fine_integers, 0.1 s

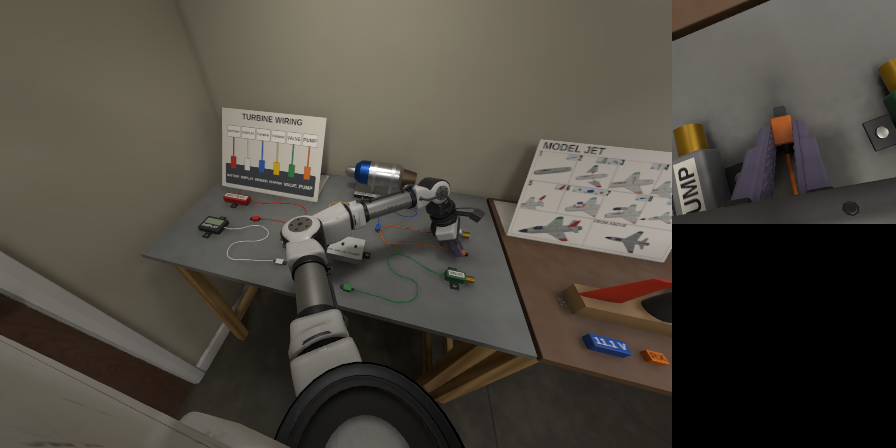R 771 -202 16, -7 -57 -82, -99 12 0, 16. Camera 247 25 552, 68 21 -70, 30 -95 0
77088,-20211,1557,17422,-19647,5542,1606

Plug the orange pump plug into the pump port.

77085,-20231,1657,17430,-19657,5522,0
